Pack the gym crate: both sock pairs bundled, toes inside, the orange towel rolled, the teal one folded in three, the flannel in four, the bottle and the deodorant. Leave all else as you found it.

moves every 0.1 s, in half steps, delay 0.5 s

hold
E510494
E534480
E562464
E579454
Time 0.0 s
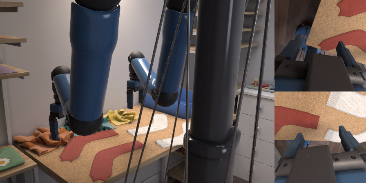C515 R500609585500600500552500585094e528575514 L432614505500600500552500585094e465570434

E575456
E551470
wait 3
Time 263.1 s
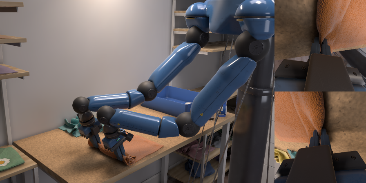C515 R455652559525594525434535433009e513588576 L486651529525593526566464566009e550601504

R479490481483500518500 L479490479481500519500
R489488490479502519500 L488488488479500521500
R497484495476502523500 L495482495476500523500
R498476498476500525500 L498478498476500525500
R502476502478500523500 L502476502476500523500
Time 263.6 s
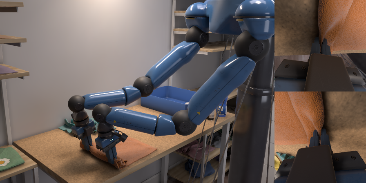C515 R445651550515598515431522431009e509582573 L476651520515598515569479569008e546599503

R505480507479500521500 L507478507479500521500
R514482514479500519500 L516482515481500521500
R523484524481500519500 L523482524481500519500
R530484531481500519500 L530484531479500519500
R534486531481500519500 L533486533481500519500
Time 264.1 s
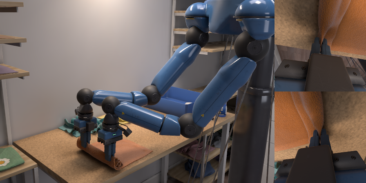C515 R443646548495600496429493430009e518594579 L474646517495600495570507571008e553603505

R530492529481500519500 L532492531481500519500
R526498526481500519500 L528496527481500517500
R525502524481500517500 L525502524481500517500
R525508524481500517500 L525508524481500519500
R523512524481500519500 L525514524481500519500
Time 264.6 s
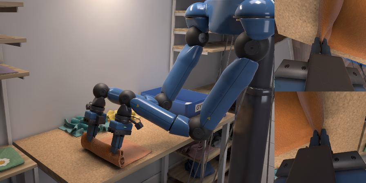C515 R449641554477595477433468433009e534606589 L479641523477594476566533567008e564608510

R523516524481500519500 L524516526481500519500
R525520522481500519500 L524520526481502517500
R523524522483500520500 L525524524483502518500
R517522519485500516500 L520522517486500514500
R512516512490500511500 L514516512490500511500
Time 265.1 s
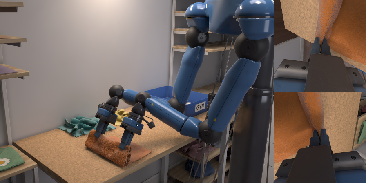C515 R456642561462584462440446441008e552614597 L487642530461583460558556559007e575612512

R507510507495500505500 L507510507
L502504502
hold
hold
hold
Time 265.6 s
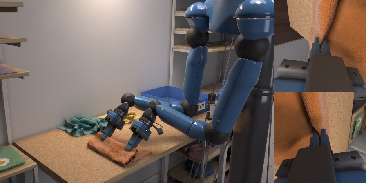C515 R462647566450570450450429450008e569617602 L493647536449569449549572549007e582613513

hold
R500500500498500502500
hold
hold
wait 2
R500498500500500500510 L502500500498500500505
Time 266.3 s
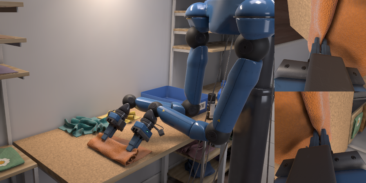C515 R462648567449569449451428451008e571617602 L493648537448568448548573548007e582614513

R502496500500500500509 L502498502498500500510
R504494503 L502496502
R504496503498500502518 L502496502500500500516
R502496502 L504498503
R502496500 L504496503
R502496500
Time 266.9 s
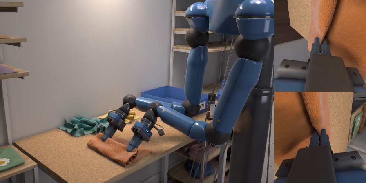C515 R462648567449569449451427451008e572617602 L494648537448568448548573548007e582614513

hold
hold
L500500500
hold
hold
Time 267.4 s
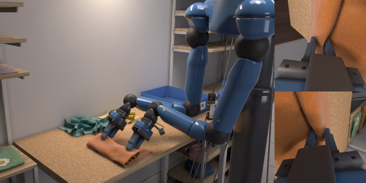C515 R463647567448568448452427452026e573617602 L494647538448568448548573548026e582614514

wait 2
R506494503505500495500 L505494505505500495500
R511490510512500490504 L511488510512500490504
R514484514517500484500 L512482514519500485500
R514478514521500479508 L514478512521500479508
R509474509524500475500 L509474507524500477500
R504470503524500475504 L503470505524500477504
R500472500524500477500 L500474500522500477500
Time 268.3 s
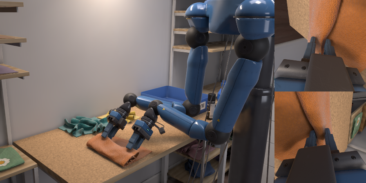C515 R464646568450570450450429450026e572617602 L495646538450571450550571550026e582613514

R496480497522500477503 L497480495522500477503
R493490491519500479500 L491488493519500481500
R488496486517500484504 L488498488517500484504
R481500481514500486500 L481502481514500486500
R475504476512500486503 L476504474514500486503
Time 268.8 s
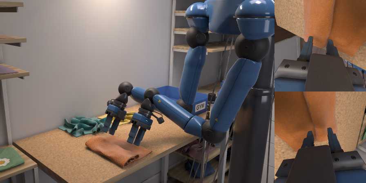C515 R466640571466588466438452438038e562616601 L497639541466588466562548562038e579613514

R470504469512498486500 L468504469512500486500
R467504465514500486500 L467506465512500486500
R470504469512500490500 L470504469512498490500
R477504476507500493500 L477504476507498493500
R488500488 L488500488503500496500
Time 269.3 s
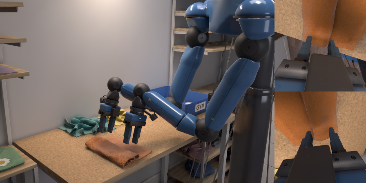C515 R463638567481596481432474432048e547612596 L494638537481597482568526568048e571611513

L498498498502502500503
hold
L502500500
hold
hold
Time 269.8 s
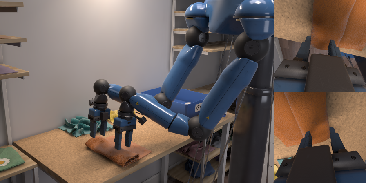C515 R455639559492599491430488430048e533606589 L486639529492599491570512571048e563608510

hold
R503502505500500500510 L505502505498498500507
R507506507500500500526 L511506510498498500523
R511510510 L514510514
R512512512500500502540 L514512516498500500518
